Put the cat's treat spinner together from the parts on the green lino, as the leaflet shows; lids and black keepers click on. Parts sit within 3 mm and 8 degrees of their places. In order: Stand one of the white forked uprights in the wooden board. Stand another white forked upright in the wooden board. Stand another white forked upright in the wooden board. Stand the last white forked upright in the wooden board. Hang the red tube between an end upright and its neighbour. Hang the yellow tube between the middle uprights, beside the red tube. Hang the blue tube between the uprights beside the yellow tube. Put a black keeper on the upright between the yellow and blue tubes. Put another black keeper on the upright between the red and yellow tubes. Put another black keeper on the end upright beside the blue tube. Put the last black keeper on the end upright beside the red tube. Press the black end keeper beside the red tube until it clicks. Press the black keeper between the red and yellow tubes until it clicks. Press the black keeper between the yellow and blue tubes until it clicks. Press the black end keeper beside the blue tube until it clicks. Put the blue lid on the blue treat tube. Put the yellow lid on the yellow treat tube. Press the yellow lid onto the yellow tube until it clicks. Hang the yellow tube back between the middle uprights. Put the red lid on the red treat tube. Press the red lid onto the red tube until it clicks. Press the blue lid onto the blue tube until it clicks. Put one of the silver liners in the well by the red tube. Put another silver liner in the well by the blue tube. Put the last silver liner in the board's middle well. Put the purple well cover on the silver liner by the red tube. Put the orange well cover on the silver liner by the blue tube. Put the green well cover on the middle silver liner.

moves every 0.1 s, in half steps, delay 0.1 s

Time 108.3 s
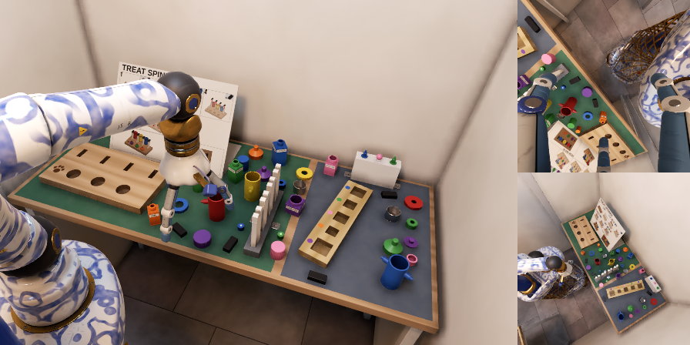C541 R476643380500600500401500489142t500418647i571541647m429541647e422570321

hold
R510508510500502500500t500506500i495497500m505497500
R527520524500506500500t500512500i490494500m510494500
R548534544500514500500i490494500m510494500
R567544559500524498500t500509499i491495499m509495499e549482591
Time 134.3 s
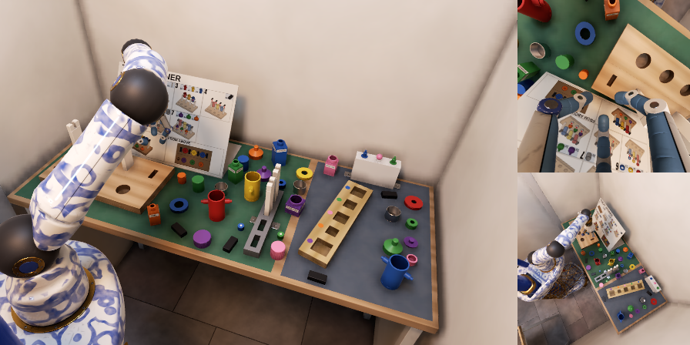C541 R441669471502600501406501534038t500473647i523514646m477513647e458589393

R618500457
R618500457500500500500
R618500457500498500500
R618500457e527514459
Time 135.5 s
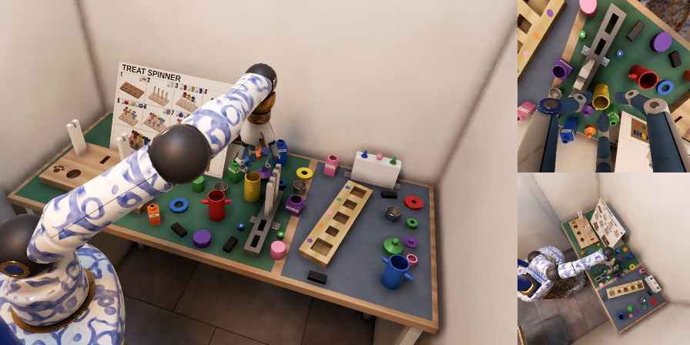C541 R514669443499600501405499532038t500473647i523513646m477513647e477602370

R529516491
R510508496
hold
hold
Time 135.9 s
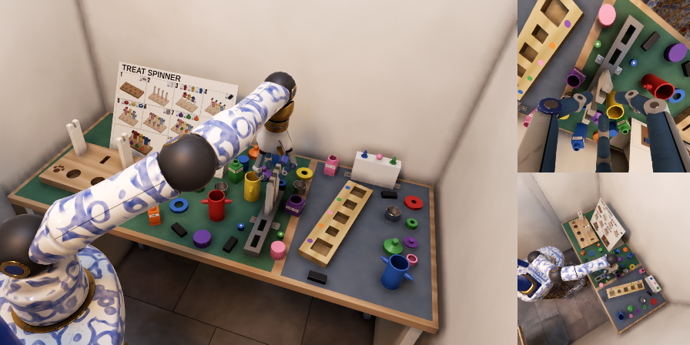C541 R522672440500600500405499531038t500473647i523513646m477513647e479606370

R498500502
hold
hold
R500500500
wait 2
R497520496
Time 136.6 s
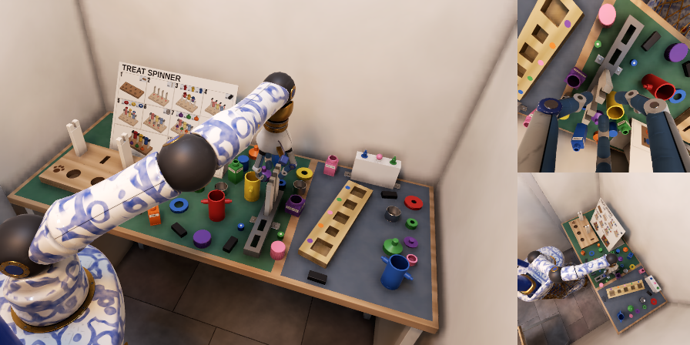C541 R522672440500600500405500531038t500473647i523513646m477513647e479606370

R493542493498500500500
R495558493
R497560496
R500550498
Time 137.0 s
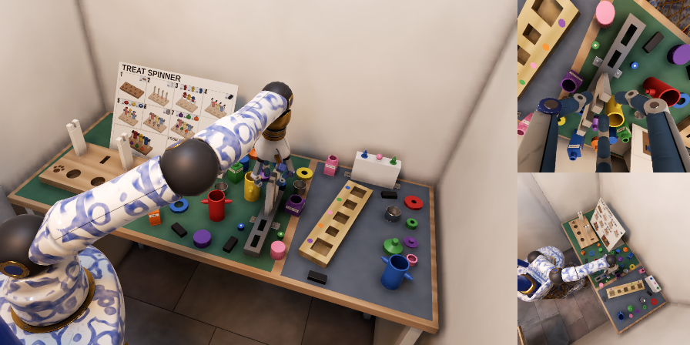C541 R521679439500600500405500531038t500473647i523513646m477513647e481608369

R500534498
R500518498
R500506500
hold
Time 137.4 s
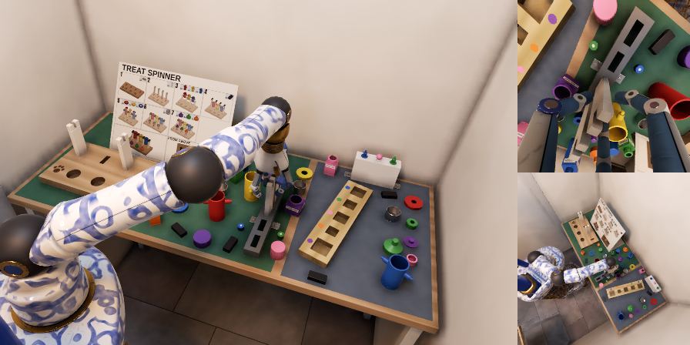C541 R521687439500600500405500531038t500473647i523513646m477513647e482611369

hold
Rt500503500i498499500m502499500
Rt500509500i494496500m507496500
Rt500512500i490494500m510494500
Rt500512500i490494500m510494500
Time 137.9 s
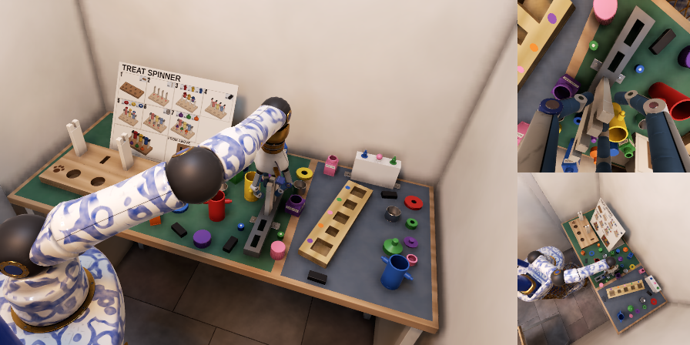C541 R521687439500600500405500531033t500476647i522513646m478512647e482611369

Rt500505500i492495500m505497500
Rt500499499m500500499
Rt500507496i494495496m507495496
Rt500518491i483489488m519488488
